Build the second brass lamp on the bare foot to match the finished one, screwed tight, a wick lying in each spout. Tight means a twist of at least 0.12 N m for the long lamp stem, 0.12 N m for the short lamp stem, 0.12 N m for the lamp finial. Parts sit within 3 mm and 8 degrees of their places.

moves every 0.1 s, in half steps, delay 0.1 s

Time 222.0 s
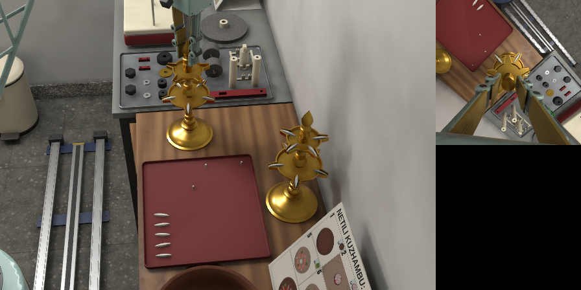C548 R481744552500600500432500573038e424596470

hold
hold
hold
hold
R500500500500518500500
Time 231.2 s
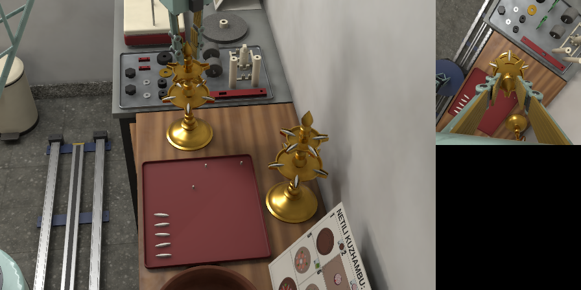C548 R481743552500600500585500553037e424596470

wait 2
R500502500
hold
R500504500500518500500
R500504500500550500500
R500504500500572500500
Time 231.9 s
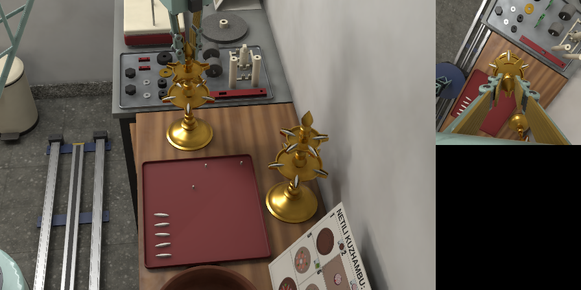C548 R481743552500600500590500544027e424596470

R500504500500580500500
R500504500500580500500
R500504500500580500500
R500504500500580500500
R500502500500580500500
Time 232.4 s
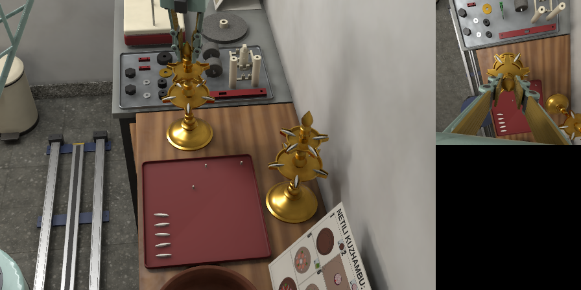C548 R481743552500600500596500473027e424596470

R500502500500580500500
R500502500500580500500
R500502500500578500500
R500502500500578500500
R500502500500578500500
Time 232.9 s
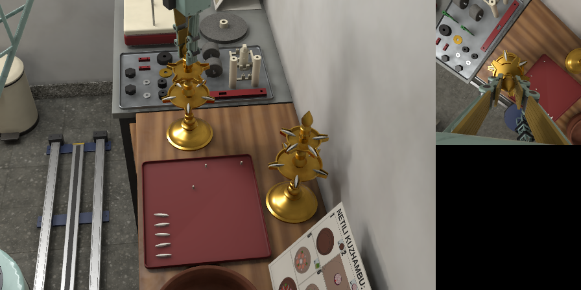C548 R481744552500600500553500415027e424596470

R500502500500580502500
R500502500500580502500
R500502500500578500500
R500502500500578500500
R500502502500578500500
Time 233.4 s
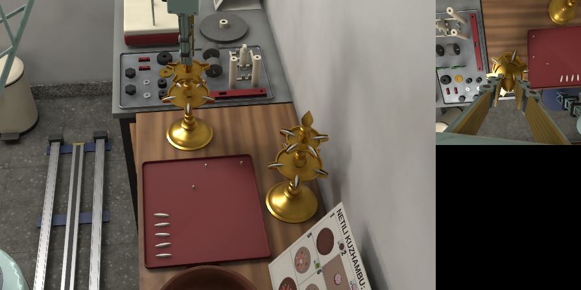C548 R481744552500600500481500402027e424596470

R500502500500578500500
R500502502500578500500
R500502500500580500500
R500502502500580500500
R500502502500562500500
